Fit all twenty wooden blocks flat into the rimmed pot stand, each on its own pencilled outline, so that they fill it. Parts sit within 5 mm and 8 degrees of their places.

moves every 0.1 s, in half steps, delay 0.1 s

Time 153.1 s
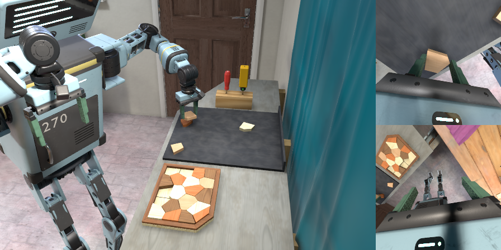C534 R420615406500600500436500423110e357593377 L492705564500600500417500444058e449627622

L498500367498460499500
L498500367497460500500
L498500367499460502500
L498500367499462502500
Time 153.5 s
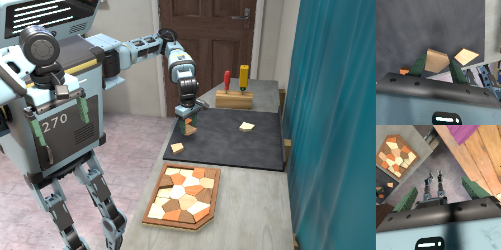C534 R420614406500600500436500423110e357593377 L492705538500600500435500424058e467629611

L497500366498462499500e586506387
L498500367498462499500e575502381
L500498368500462500500e562506375
L496500373499462502500e548510377
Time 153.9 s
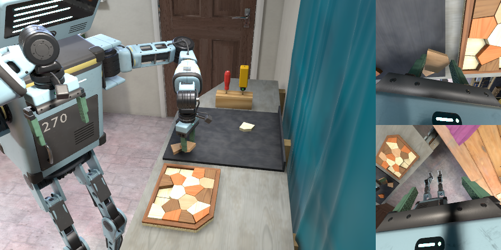C534 R420615406500600500436500423110e357592377 L492705509500600500459500409058e487630586

L497500386497466500500e532506392
L498506412498474499500
L499512444498484499500
L499516474500492500500
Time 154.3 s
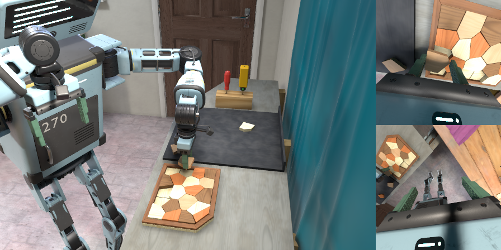C534 R420614406500600500436500423110e357593377 L491706486500600500481500402058e495632561

L500516493
L501512498
L500508500
L500504500
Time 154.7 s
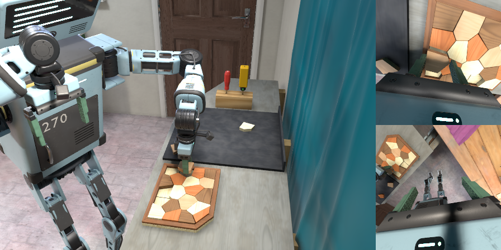C534 R420614406500600500436500423110e357593377 L492709484499600500483500401058e495634557

hold
hold
hold
L502508501497500498500
L502516501495502496500
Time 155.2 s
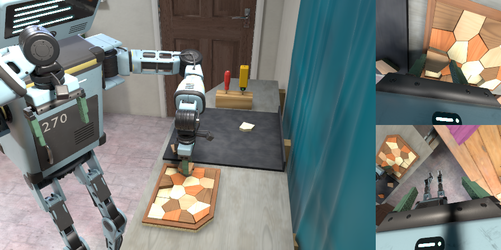C534 R420614406500600500436500423110e357593377 L492709484499600500483500401058e495634557

L499518502497502498500
L500514500
L501508498
L500504497
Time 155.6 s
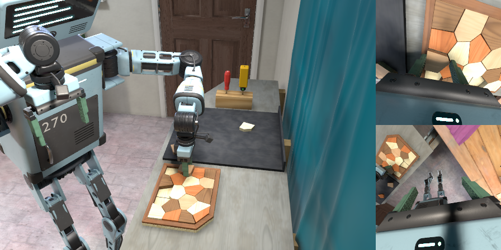C534 R420614406500600500436500423110e357593377 L492713484501600498482498402058e495636558

L500506497
L500510500
L502508501
L502504501
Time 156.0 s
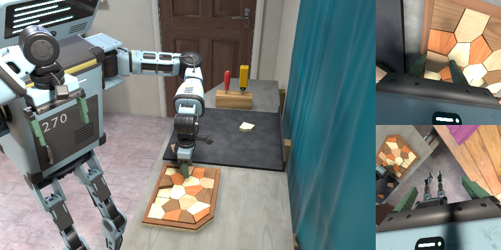C534 R420614406500600500436500423110e357593377 L492714484501600498482498402058e495637558

hold
hold
L500500500501500498510
L500500500500500500506
L500500500500500500500
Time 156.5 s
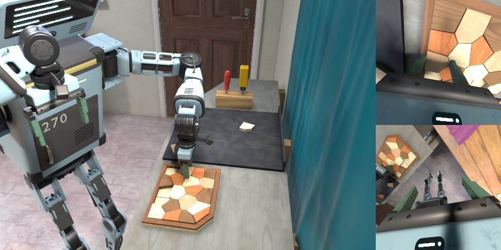C534 R420614406500600500436500423110e357593377 L492715484502600498482498402068e495637558

hold
L500498500
L500480500
L502462501
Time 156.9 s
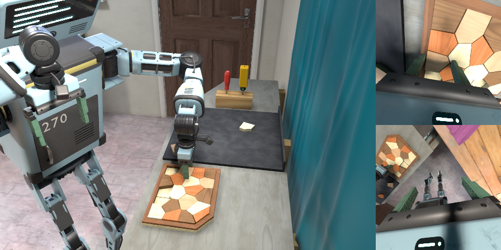C534 R420614406500600500436500423110e357593377 L492715484502600498482498402064e495637558

L509458512500508500500
L521464525500520500503
L542478548501536498500e493478547
L561494569503550500500
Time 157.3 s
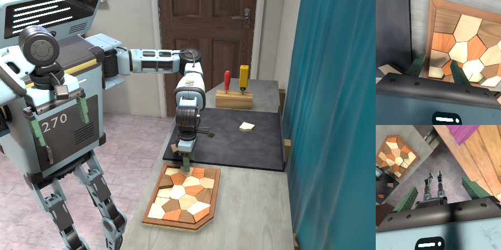C534 R420614406500600500436500423110e357593377 L494706487502600497475498403064e495633562

L574500582503558500500
L577500588503560500500
L580500591503562500500
L580500591503562500500
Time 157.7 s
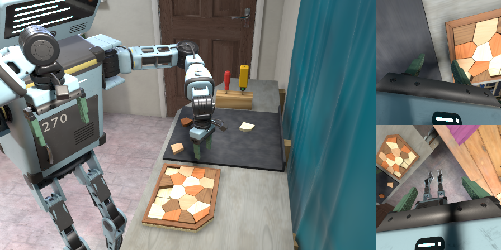C534 R420614406500600500436500423110e357593377 L509706504501600498438499422067e491631576

L580500591503562500500e480492545
L578500590503562500500e484492533
L581500592501564498500e484496528
L580502591501564498500e490498520
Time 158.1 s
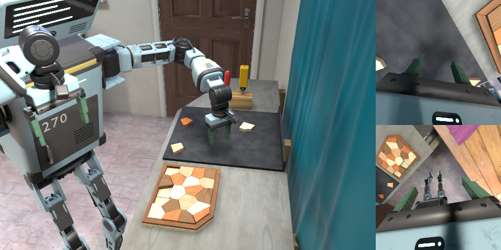C534 R420614406500600500436500423110e357592377 L527705524500600499409500459067e486630586

L577506591503564500500
L578508590503562500500
L579512588501562498500
L577522588503562500500
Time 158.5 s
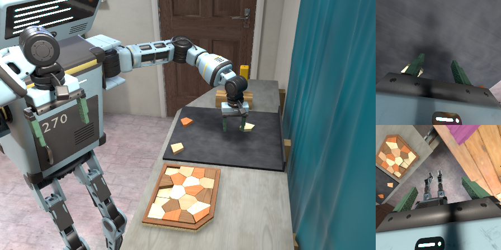C534 R420614406500600500436500423110e357593377 L544707544500600499400500505067e485630589

L564522575503552500500
L553518559501542498500
L534512538501528498500
L516506519501516498500
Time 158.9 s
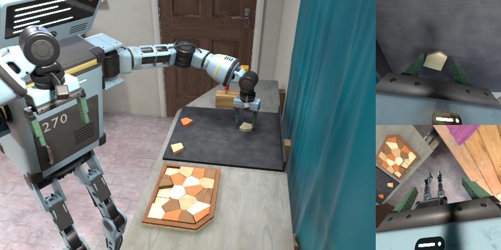C534 R420614406500600500436500423110e357593377 L558711561500600499410500543067e488634583

L506502505
hold
hold
hold
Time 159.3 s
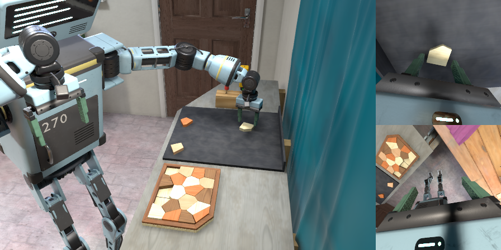C534 R420614406500600500436500423110e357593377 L560712564500600499413501549067e489635581

L498510499
L500520497499502502500
L500522497
L500518497
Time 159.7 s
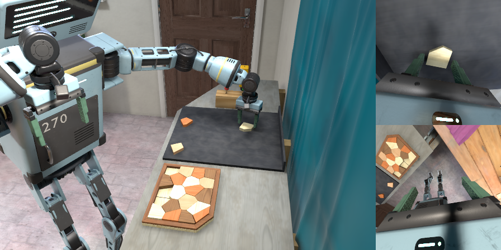C534 R420614406500600500436500423110e357593377 L560714564500600499413500550067e489636580

L500510500
hold
hold
L500500500500500500482
hold
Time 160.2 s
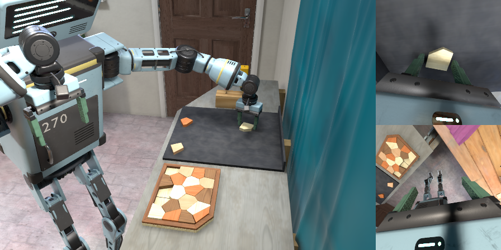C534 R420614406500600500436500423110e357593377 L560716564500600499413500550067e489637579

hold
hold
hold
hold
L500478500e498482506
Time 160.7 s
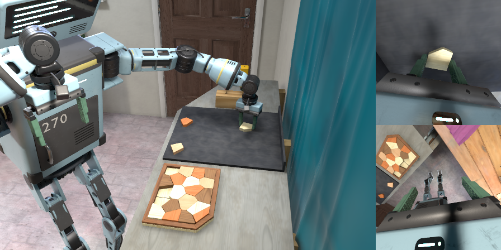C534 R420614406500600500436500423110e357593377 L560716564500600499413500550054e489637579

L498454499
L489448492
L472462477500496500500
L451476455500492500500
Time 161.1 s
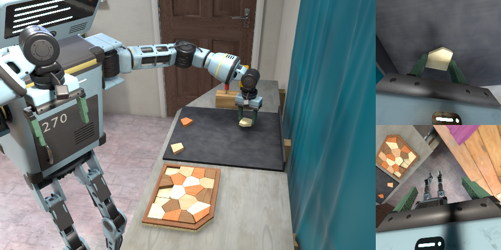C534 R420614406500600500436500423110e357593377 L559708562500600499413501550054e488633582

L428490435500490500500
L412498423500490500500
L405500416499490502500
L402500413499488502500
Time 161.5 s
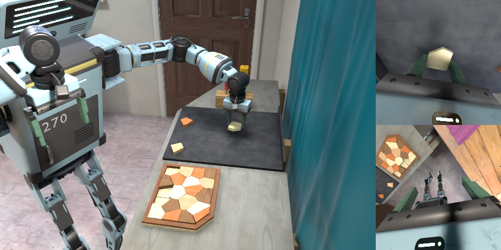C534 R420614406500600500436500423110e357593377 L542705547501600499410501543054e484630591

L402502413499488502500e500494500
L404502415499488502500e507494490
L403500412500488500500e514498478
L402502413502490501500
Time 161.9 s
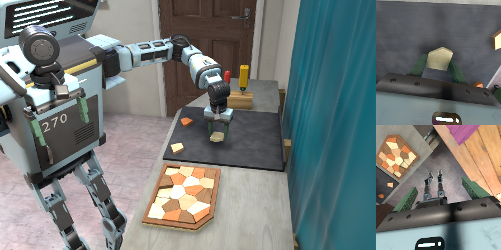C534 R420615406500600500436500423110e357593377 L521706528501600500406501535054e483629592

L401498412500490503500
L399502414500488503500
L402500413500488500500e529504437
L404500415499488502500e529502427
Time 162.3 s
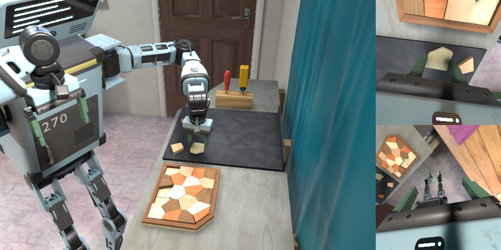C534 R420614406500600500436500423110e357593377 L499706509500600501404500527054e488631583

L407500417499488502500e528506418
L419504428500490500500e521510421
L433506443500492500500e514512431
L460510463e508510456
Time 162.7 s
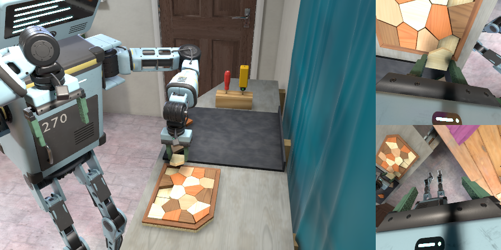C534 R420614406500600500436500423110e357593377 L481706492501600501402500519054e494632566

L480518483499498502500
L495516494
L498512499
L499508502
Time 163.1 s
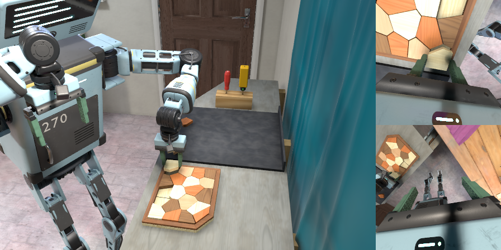C534 R420614406500600500436500423110e357593377 L476709488500600501402500517054e495634559

L500504500
hold
hold
hold
L498506499
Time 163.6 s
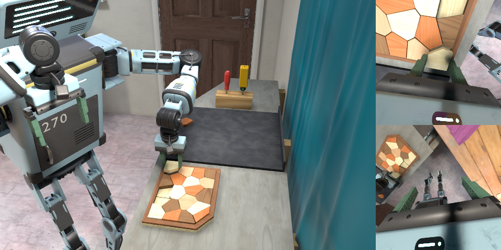C534 R420614406500600500436500423110e357593377 L476710488500600501402500517054e495635559

L496512499
L497514500
L500512500
L501508498
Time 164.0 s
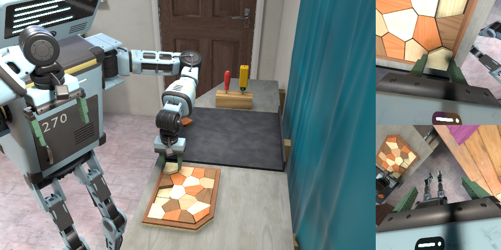C534 R420614406500600500436500423110e357593377 L476713488500600501402500517054e495636558

L502506497
L502508497
L500510500
hold
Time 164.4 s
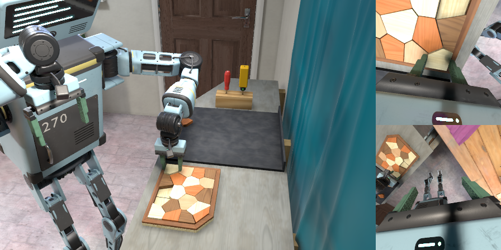C534 R420614406500600500436500423110e357593377 L476714488500600501402500517054e495637558

L499502502
hold
hold
L500500500500500500510
L500500500500500500506
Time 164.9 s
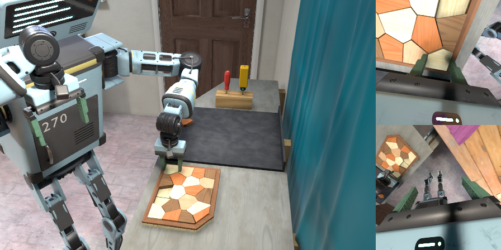C534 R420614406500600500436500423110e357593377 L476715488500600501402500517054e495637558

L500498500
L500480500
L500460503
L502454514500508500500
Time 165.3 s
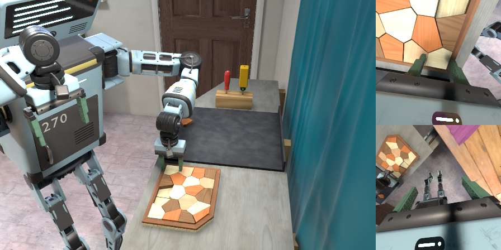C534 R420615406500600500436500423110e357593377 L476713488500600500402500517060e495637558

L502464531499520502500
L503482560499536502503
L503502587500550500500
L503516604500556500500e466490604
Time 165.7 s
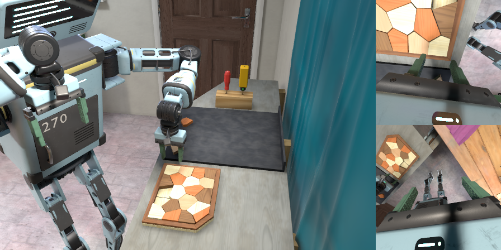C534 R420615406500600500436500423110e357593377 L476706498500600500407500537063e492632573

L503522611500558500500
L502522598498552499500
L502520578498542499500
L503512547501526498500
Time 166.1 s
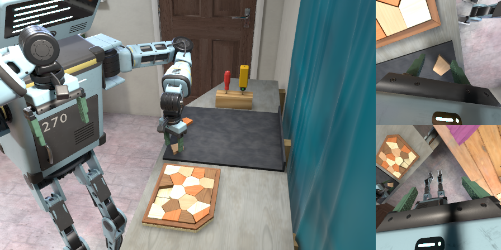C534 R420614406500600500436500423110e357593377 L477710518500600499427501568063e484631591

L499508524503512500500
L500504507500504500500
hold
L500500500500500500500
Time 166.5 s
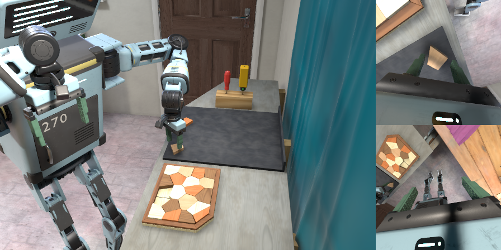C534 R420615406500600500436500423110e357593377 L477712525500600499436501577063e479631597

hold
hold
L500510500503500502500
L498520499
L498522499503500500500
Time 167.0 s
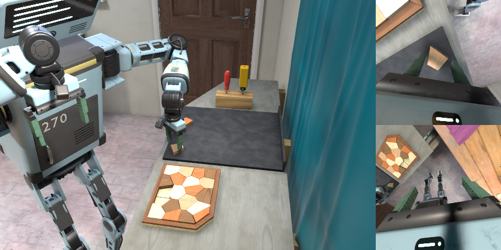C534 R420614406500600500436500423110e357593377 L477713525499600499436500577063e480632597

L500518500
L500510500
hold
hold
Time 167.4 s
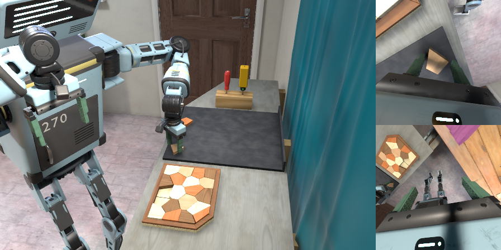C534 R420614406500600500436500423110e357593377 L477716525500600501436499577063e481633595

L500500500500500500482
hold
hold
hold
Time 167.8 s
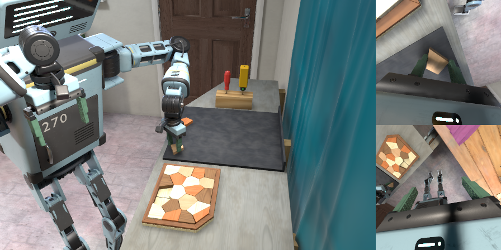C534 R420614406500600500436500423110e357593377 L477716525500600501436499577051e481633595

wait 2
L500476500
L498452499500498500500
L499450492500488500500
L500460480502472501500
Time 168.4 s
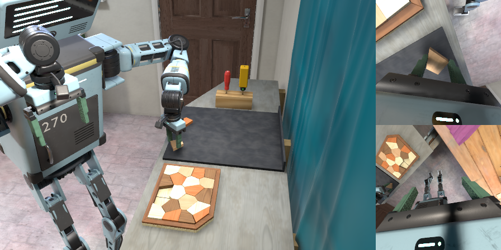C534 R420614406500600500436500423110e357593377 L476710524500600500435500576051e480631596

L500476460502450501500
L498492442500432500500e537496443
L495498432500422500500
L494498426498416499500
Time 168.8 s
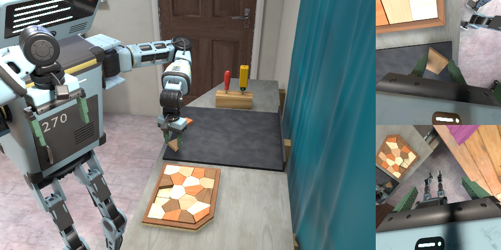C534 R420615406500600500436500423110e357593377 L476705514499600501409499542051e485631589

L493500425498414499500
L494502424500414500500
L494500424500414500500e524506421
L494500424498414499500e518504421
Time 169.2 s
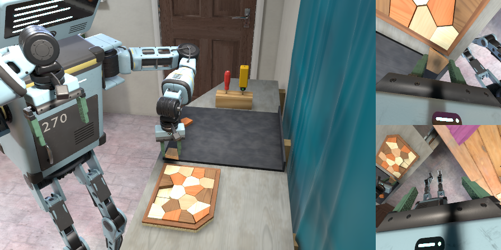C534 R420614406500600500436500423110e357593377 L475705498499600501402499479051e492633572

L496500425498414499500e513508425
L494500426499414502500e509512427
L494500426499414502500e503514428
L496500425498414499500e500512428
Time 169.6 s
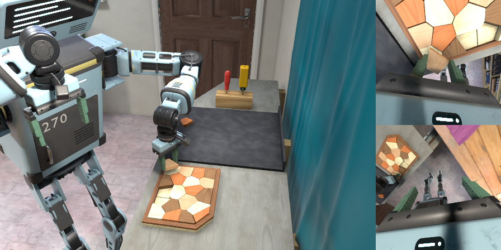C534 R420615406500600500436500423110e357593377 L474705481499600500436500423051e496634554

L496498425498416499500
L495500429500418500500
L496502438498428499500
L495506452498442499500
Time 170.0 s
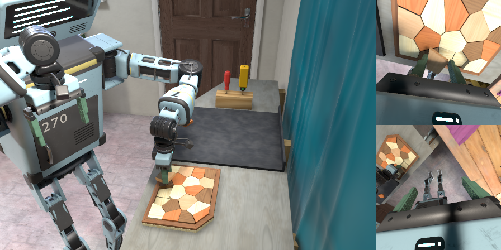C534 R420614406500600500436500423110e357593377 L473705465499600500494500400051e495638538

L496512468498464499500
L499516484500482500500
L501516496e498502493
L500512500
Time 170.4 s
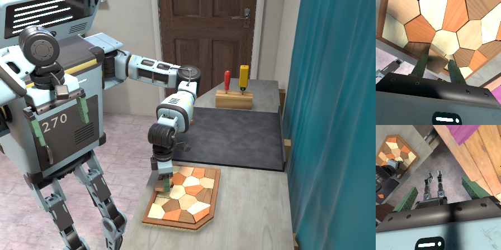C534 R420614406500600500436500423110e357593377 L473708459500600500518500402051e493641531

L500508500
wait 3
L500500500
hold
hold
L500506500500500497500
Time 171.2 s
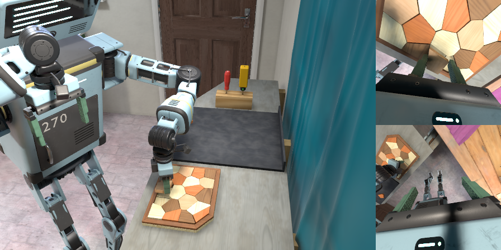C534 R420614406500600500436500423110e357593377 L473710459500600500518500402051e493641531

L502510501499500494500
L499512502499502494500
L500512500
L503510502500500500500
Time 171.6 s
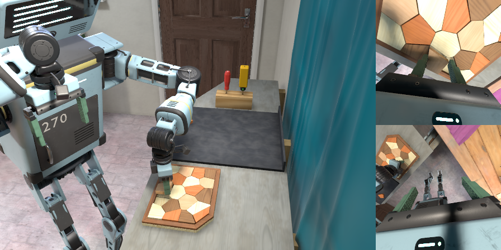C534 R420614406500600500436500423110e357593377 L473712459503600499518499402051e493642531

L506506502500498500500
L503506502
L500510500
L499508502
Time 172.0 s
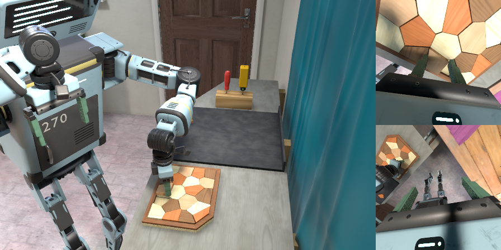C534 R420614406500600500436500423110e357593377 L474713459503600500518499402051e493642531

hold
L499500502
hold
hold
L500500500500502500510
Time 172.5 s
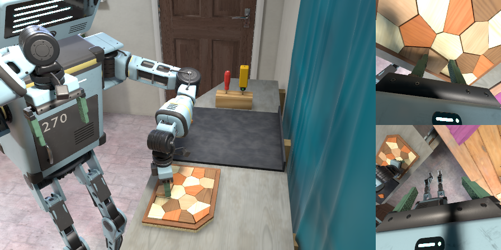C534 R420614406500600500436500423110e357593377 L473715460503600499518499402051e493643531

L500500500500502500506
L500498500500500500500
L500482500
L500468503500502500500
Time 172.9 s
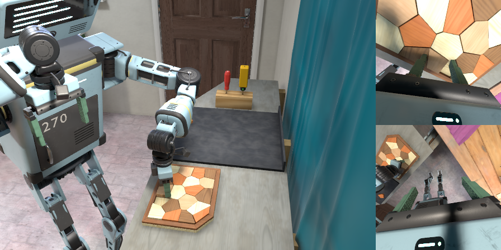C534 R420614406500600500436500423110e357593377 L473715460503600499518499402057e493643531

L503464517500512500500
L506472536502524501506
L509482569502544501500e512476565
L513494601502564501500e511476597
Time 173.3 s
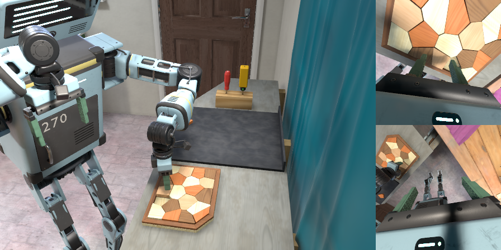C534 R420614406500600500436500423110e357593377 L474708464503600499508499400057e494639536

L516500623503576500500
L516500631504578501500
L516500633503580502500
L518502635503580502500
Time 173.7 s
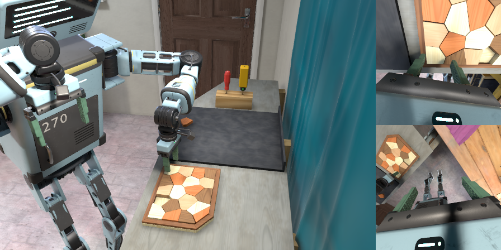C534 R420614406500600500436500423110e357593377 L477707489502600499456500410063e495635561

L516500631503578500500
L515500628503576500500
L516500623503572500500
L515500618504570501500
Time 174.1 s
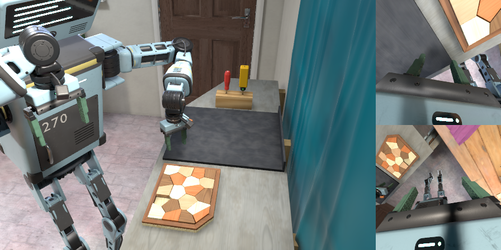C534 R420614406500600500436500423110e357593377 L480707518501600499413501451063e483632592

L514502617503570502500
L513506614502570501500
L514508612502568501500e407486573
L514514609502566501500
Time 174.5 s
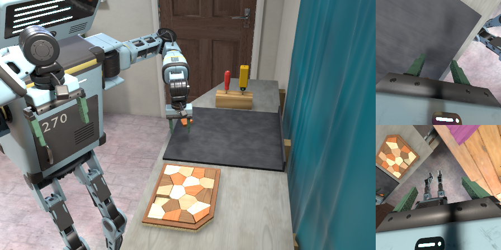C534 R420614406500600500436500423110e357593377 L483707544500600499400500502063e463628614

L514520607500564500500e425470542
L512520603502562501500e443458527
L511514590503556500500
L509510562501538498500
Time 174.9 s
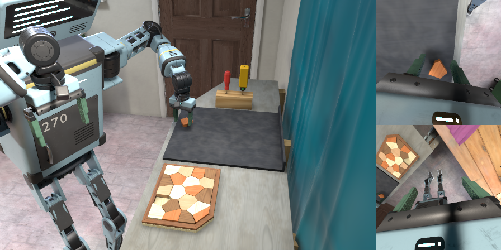C534 R420615406500600500436500423110e357593377 L485711568499600500413499549063e447622624

L504508532500520500500
L501504513
L500500503500502500500
hold
